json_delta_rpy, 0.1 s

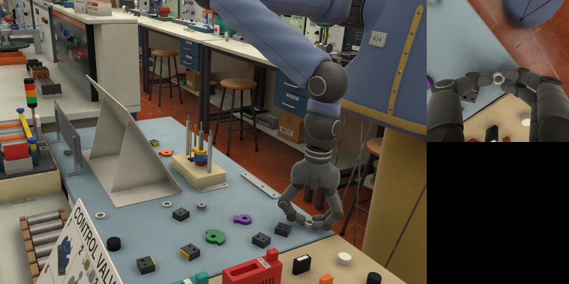R 555 162 9, -1 0 -100, -71 70 0, 14, tips 0 -20 158, 15 16 160, -15 17 160. Base. Camera 1208 801 567, -47 -80 -37, -87 49 3

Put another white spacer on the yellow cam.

{"arm": {"position": {"x": 2.6, "y": -10.6, "z": 14.9}, "rotation": {"roll": 0.0, "pitch": -0.1, "yaw": 1.5}, "grip": 0.00}}
